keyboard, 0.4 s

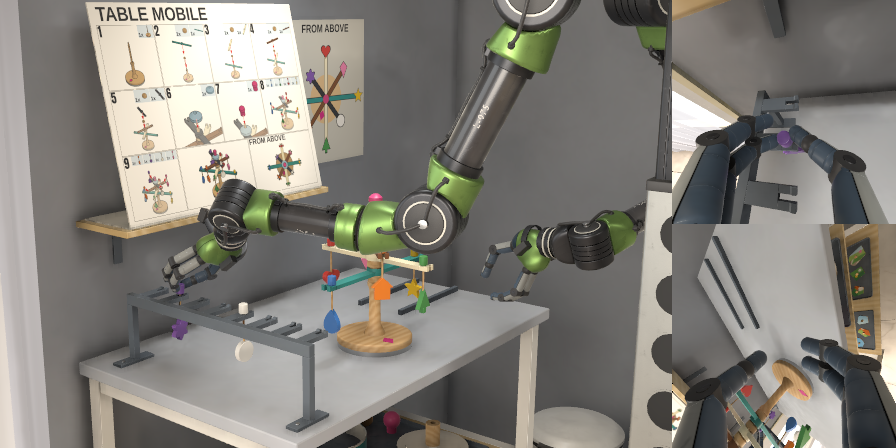R 319 535 1805, -57 72 40, 39 67 -64, 37, tips 0 -28 145, 12 27 147, -12 26 147. L -290 487 1656, -71 64 29, 59 32 75, 12, tips 0 14 146, 12 -20 147, -12 -12 144. Base. Camera 1405, 0 22 98, 100 0 0

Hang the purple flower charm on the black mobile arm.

R> x1 L> d27 r12 w20 q2 x12 thumb 0 1 0 middle 1 0 0
